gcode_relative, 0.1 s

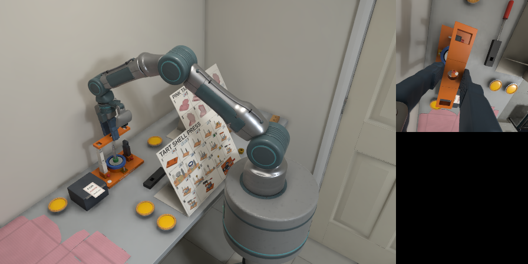R 686 -79 207, -10 4 -99, -93 34 11, 37. Base. Camera -7 939 1119, 24 -76 -60, -96 -30 0

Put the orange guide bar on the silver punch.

G91 G1 X0.5 Y-0.2 Z-1.3 A0.0 B0.0 C0.0 S0.0
